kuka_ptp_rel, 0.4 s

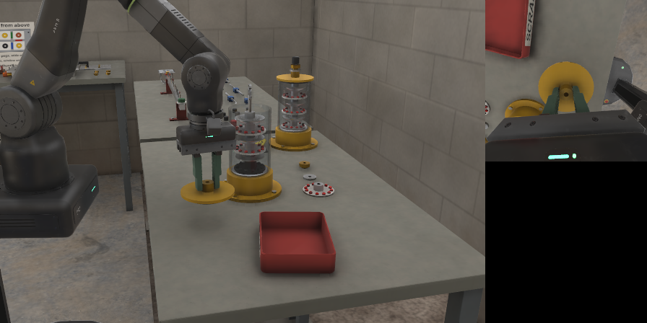R joints 14 35 97 0 48 -122, 475 -167 91, 0 0 -100, -95 -31 0, 25. Torso joints 453. Base. Camera 527 -1110 475, 2 94 -34, 100 -2 0

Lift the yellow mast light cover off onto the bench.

PTP_REL {A1 0.64, A2 5.86, A3 1.63, A4 0.03, A5 -7.51, A6 -0.68}
GRIP(14.6)
